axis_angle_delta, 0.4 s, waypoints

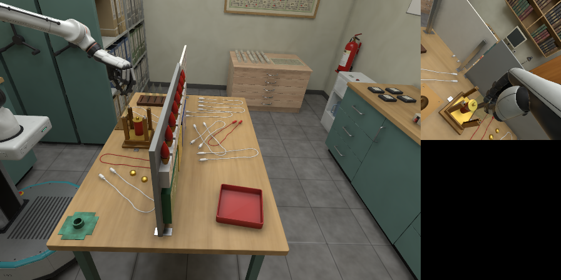R 646 71 272, 11 -18 -98, 98 18 8, 0, tips 21 56 176, 33 77 178, 8 76 178, -14 61 79, -31 59 72. Base. Camera 994 -990 753, 5 82 -57, 100 -2 6

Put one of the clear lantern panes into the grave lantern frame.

position: 0.8 1.3 -0.2; rotation: -0.11 0.44 -0.89 0.2; thumb: 0.1 1.5 -0.5; index: -0.2 -0.7 -0.3; middle: 0.0 -0.7 -0.3; ring: 0.0 0.0 0.0; little: 0.1 -0.1 0.1
base: 0.0 0.0 0.0
